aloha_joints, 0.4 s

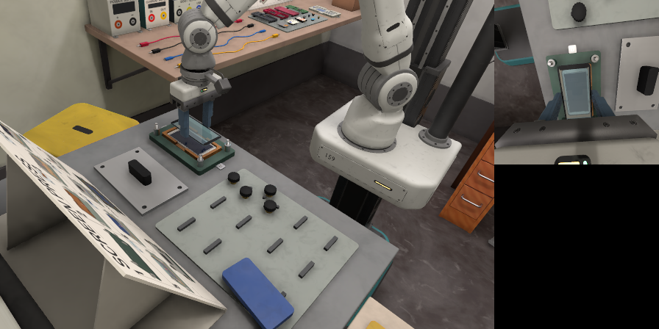R joints 36 23 112 0 46 57, 450 -280 69, 0 0 -100, 100 -5 0, 57. Torso joints 401. Camera 943 222 544, -63 -44 -63, -64 76 11
[0.623, 0.399, 1.949, 0.001, 0.794, 0.995, 0.52, 0.401]

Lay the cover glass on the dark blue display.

[0.650, 0.427, 1.929, 0.001, 0.786, 0.964, 0.49, 0.401]
